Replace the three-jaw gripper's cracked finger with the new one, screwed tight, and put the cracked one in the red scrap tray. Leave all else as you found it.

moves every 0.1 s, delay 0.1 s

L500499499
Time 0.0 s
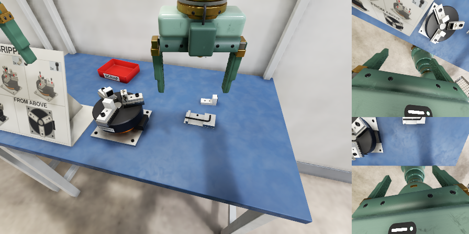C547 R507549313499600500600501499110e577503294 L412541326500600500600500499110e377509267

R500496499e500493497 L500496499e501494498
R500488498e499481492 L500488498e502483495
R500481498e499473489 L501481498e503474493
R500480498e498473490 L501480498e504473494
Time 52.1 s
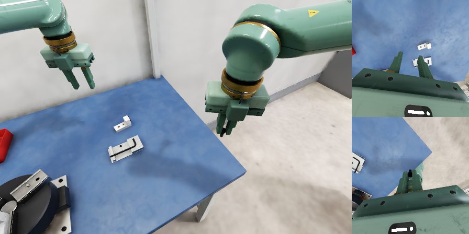C547 R528581312499600500599501489011e595509289 L425581356500600500600500505039e392522292

hold
hold
hold
hold
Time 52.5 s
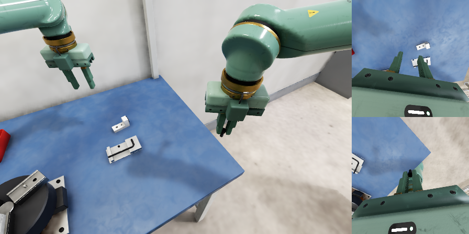C547 R529581312500600500599500489011e596509290 L425581356500600500600500505039e394522292

hold
hold
hold
hold
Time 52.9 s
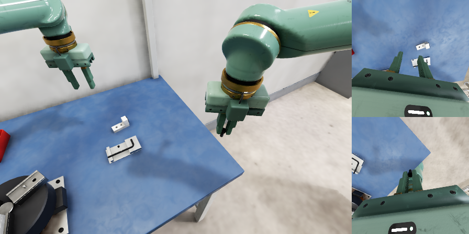C547 R528581312500600500599500489011e596509290 L425581356500600500600500505039e394522292

L503503500500503500500
L506508500500507500500
L511515500500513500500
L516523500500520500500
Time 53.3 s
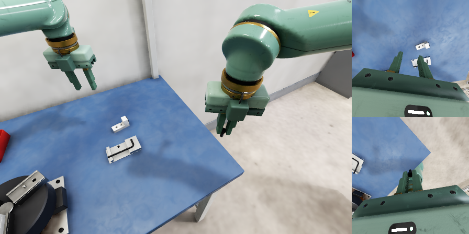C547 R528581312500600500599500489011e596509290 L427583357500600500600500500039e394523293

L522531500500527500500
L527537501501532500500
L529540501501534500500
L528539501500533500500
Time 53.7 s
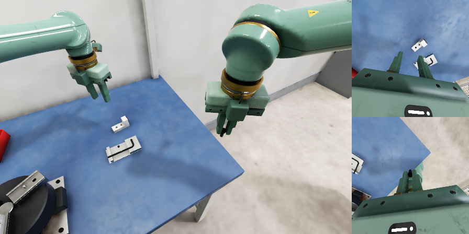C547 R528581312500600500599500489011e596509290 L436596357500600500592500462039e398532297

L524534500500529500500
L519526500501523499500
L512517500501515499500
L506509500501508500500
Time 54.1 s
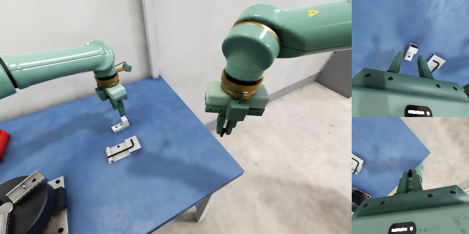C547 R528581312500600500599500489011e596509290 L446611357500600499567500425039e405543300

L503504500
L502501499500501500500
L501500500500501500500
L500500500
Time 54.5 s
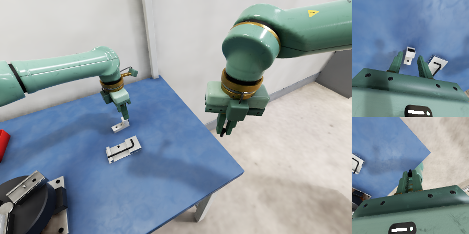C547 R528581312500600500599500489011e596509290 L448614357500600500561500421039e406545301

hold
hold
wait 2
L499504498
L499510497
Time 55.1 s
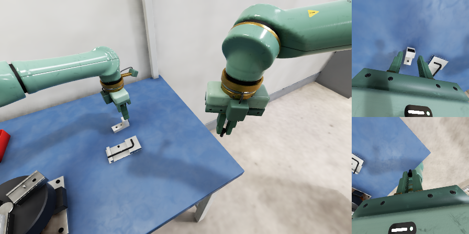C547 R528581312500600500599500489011e596509290 L448614357500600500560500420039e406545301

L499517497
L499521497
L499518498
L500513499e502504500
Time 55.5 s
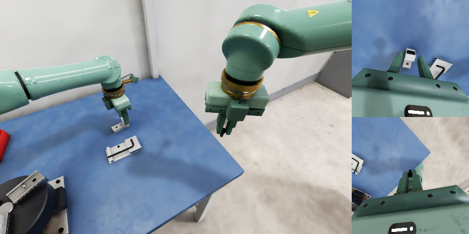C547 R528581312500600500599500489011e596509290 L448621356500600500560500420039e406549301

L500506500
hold
hold
L500500499500500500461
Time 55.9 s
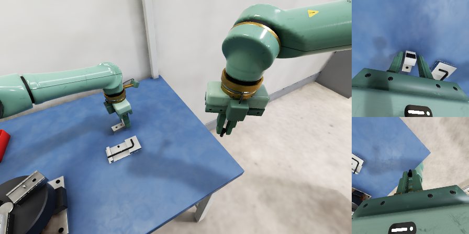C547 R528581312500600500599500489011e596509290 L448625356500600500560500420039e407550301

hold
hold
hold
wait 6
R504496497 L500493499
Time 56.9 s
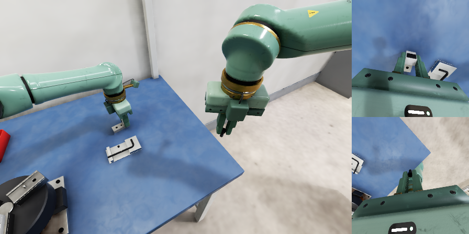C547 R528581312500600500599500489011e596509290 L448625356500600500560500420025e407550301

R508490494 L502486499500502500500
R515482490500499500500 L507477497500509500500
R523476486 L515471493500518500500
R529469482500498500500 L523470490500528500500
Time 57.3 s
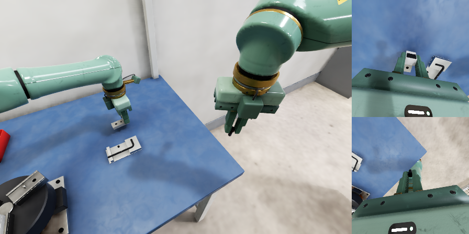C547 R534575309499600500599501490011e600507286 L450618355500600500552500415025e406547301

R533465479 L529473487500536500500
R534464479499498499500 L531473487500539500500
R533464479 L532474487500540500500
R530467481500499499500 L532474487500540500500
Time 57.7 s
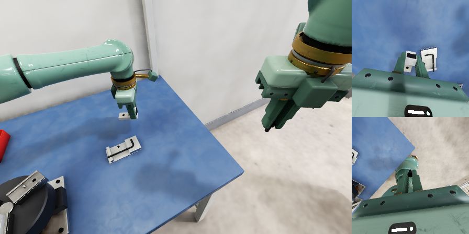C547 R548560300499600500600501493011e613503271 L463605350500600500500500400025e408543302

R526472484500499499500 L532474486500540500500
R518480488499499499500 L532474486500539500500
R510488493499499499500 L532474487500539500500
R505495497 L531474488500539500500
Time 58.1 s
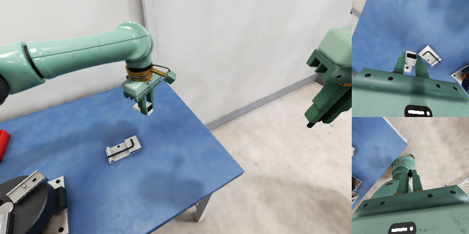C547 R557549294499600500600501494011e620502259 L477594344500600500442500419025e415539305

L532474487500540500500
L532474486500539500500
L531474487500538500500
L527477489500534500500
